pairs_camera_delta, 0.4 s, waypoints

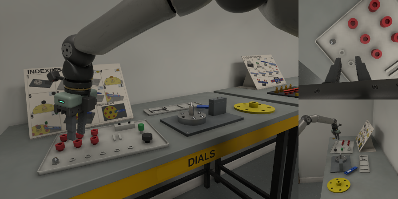R -205 93 468, -15 95 28, 28 -23 93, 29. Camera 260, -6 -97 -22

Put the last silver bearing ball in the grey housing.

position x=-55 y=+33 z=-21 rotation rx=-0.1 ry=-5.0 rz=+1.0
